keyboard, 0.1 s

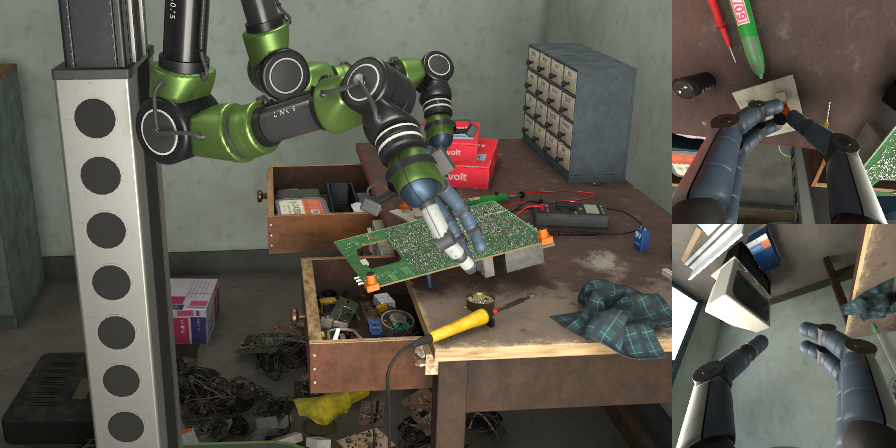R 162 412 1023, 55 82 -13, 22 0 98, 34, tips 0 -26 145, 12 25 146, -12 25 146. L 211 562 1788, 0 100 0, 13 0 -99, 2, tips 0 10 144, 12 -10 146, -12 -9 146. Base. Camera 637, 0 34 94, 100 1 0

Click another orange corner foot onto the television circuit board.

L> a19 r4 s17 e1 x2 thumb 0 -2 0 middle 0 1 0
